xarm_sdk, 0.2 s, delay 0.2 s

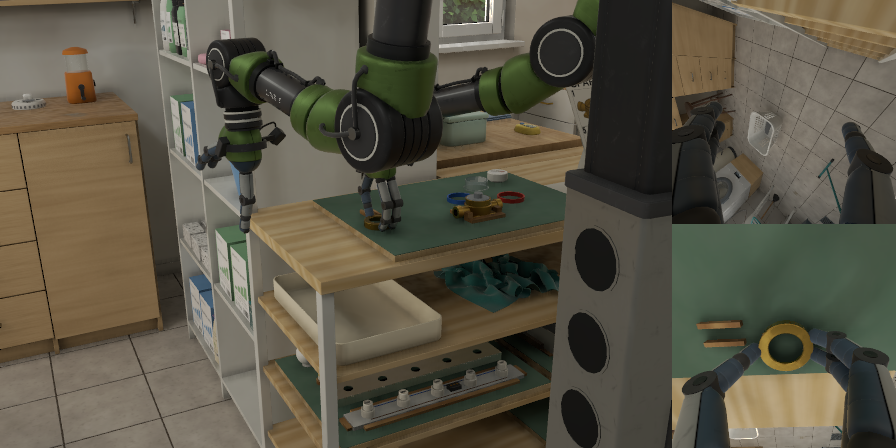R 603 70 893, 0 0 -100, -99 -16 0, 51, tips 0 -33 145, 12 34 147, -12 35 147. L 515 386 1010, 53 19 -83, -78 -26 -56, 126, tips 0 75 145, 12 -74 147, -12 -74 147. Base. Camera -649 565 1360, 90 -29 -34, -32 -95 -3
right.set_servo_cartesian([602.5, 69.8, 893.0, -179.9, -0.2, -81.0])
right.set_gripper_position(343)
right.move_thumb(0.0, -33.2, 145.1)
right.move_index(11.5, 34.5, 146.5)
right.move_middle(-11.5, 35.2, 146.5)
left.set_servo_cartesian([515.1, 386.1, 1010.1, -145.6, 0.9, -71.2])
left.set_gripper_position(850)
left.move_thumb(0.0, 75.2, 145.4)
left.move_index(11.5, -74.1, 146.5)
left.move_middle(-11.5, -74.1, 146.5)
base.move(0.0, 0.0, 0.0)

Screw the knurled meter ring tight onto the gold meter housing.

right.set_servo_cartesian([601.6, 62.5, 929.0, -179.9, -0.3, -83.2])
right.set_gripper_position(242)
right.move_thumb(0.0, -16.5, 141.2)
right.move_index(11.5, 20.8, 143.7)
right.move_middle(-11.5, 20.5, 143.6)
left.set_servo_cartesian([515.0, 386.1, 1010.2, -145.6, 0.9, -71.2])
base.move(0.0, 0.1, 0.0)
